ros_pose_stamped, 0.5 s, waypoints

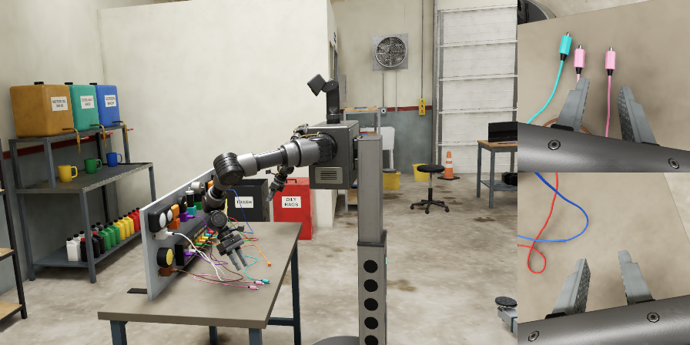R 480 -319 985, 50 0 -87, 0 -100 0, 33. L 367 428 891, -52 12 -85, 30 95 -5, 33. Base. Camera -304 2064 1584, 33 -93 -17, -95 -32 -5
right_pose: {position: {x: 0.4797, y: -0.3195, z: 0.9853}, orientation: {x: 0.966, y: 0.000, z: 0.257, w: 0.000}}
right_gripper: {position: 0.0325}
left_pose: {position: {x: 0.3673, y: 0.4280, z: 0.8910}, orientation: {x: -0.151, y: -0.949, z: -0.019, w: 0.277}}
left_gripper: {position: 0.0326}
base: {forward: 0.0000, left: 0.0000, turn_left: 0.000}

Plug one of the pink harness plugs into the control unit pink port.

right_pose: {position: {x: 0.4795, y: -0.3197, z: 0.9853}, orientation: {x: 0.966, y: -0.001, z: 0.257, w: 0.001}}
left_pose: {position: {x: 0.3520, y: 0.4434, z: 0.8593}, orientation: {x: -0.104, y: -0.943, z: -0.035, w: 0.315}}
base: {forward: 0.0002, left: 0.0000, turn_left: 0.000}
